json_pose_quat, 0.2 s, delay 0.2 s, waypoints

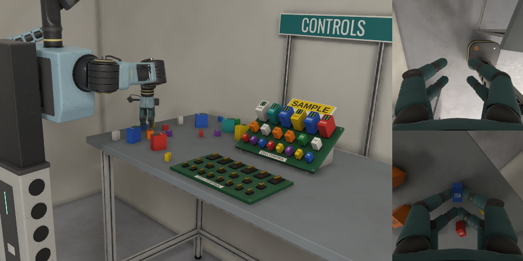R 534 51 27, 0 1 -100, 82 57 0, 9, tips 19 -13 130, 19 13 130, -19 5 127, -19 -5 127. L 298 378 221, 0 0 -100, 0 -100 0, 34, tips 19 25 131, 19 -25 131, -19 -25 131, -19 25 131. Base. Camera -735 -1256 541, 75 60 -28, 63 -77 2
{"right": {"position": [0.534, 0.051, 0.027], "rotation": [0.002, -0.461, -0.887, -0.003], "gripper": 0.009, "thumb": [0.019, -0.013, 0.130], "index": [0.019, 0.013, 0.130], "middle": [-0.019, 0.005, 0.127], "ring": [-0.019, -0.005, 0.127]}, "left": {"position": [0.298, 0.378, 0.221], "rotation": [0.000, 1.000, 0.000, -0.001], "gripper": 0.034, "thumb": [0.019, 0.025, 0.131], "index": [0.019, -0.025, 0.131], "middle": [-0.019, -0.025, 0.131], "ring": [-0.019, 0.025, 0.131]}, "base": [0.000, 0.000, 0.000]}

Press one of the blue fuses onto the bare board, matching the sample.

{"right": {"position": [0.525, -0.010, 0.064], "rotation": [0.005, -0.456, -0.890, -0.002], "gripper": 0.000, "thumb": [0.019, 0.011, 0.117], "index": [0.019, -0.022, 0.107], "middle": [-0.019, -0.022, 0.109], "ring": [-0.019, 0.022, 0.109]}, "left": {"position": [0.298, 0.377, 0.222], "gripper": 0.035}, "base": [0.001, 0.000, 0.001]}
